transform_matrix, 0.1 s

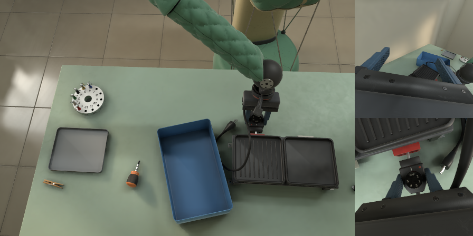R 683 -278 45, 29 -6 -95, -22 -97 0, 50. L 817 -45 362, 49 -87 -7, -87 -48 -13, 110. Camera 1086 -546 1063, -41 0 -91, 13 99 -5
right matrix: 0.930 -0.224 0.293 0.683 -0.215 -0.975 -0.063 -0.278 0.300 -0.004 -0.954 0.045; gripper: 0.050
left matrix: -0.077 -0.870 0.486 0.817 -0.124 -0.476 -0.871 -0.045 0.989 -0.127 -0.072 0.362; gripper: 0.110

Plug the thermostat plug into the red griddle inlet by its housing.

right matrix: 0.924 -0.229 0.306 0.698 -0.219 -0.973 -0.068 -0.282 0.314 -0.005 -0.950 0.046; gripper: 0.042
left matrix: -0.076 -0.870 0.486 0.818 -0.123 -0.476 -0.871 -0.045 0.989 -0.127 -0.071 0.362
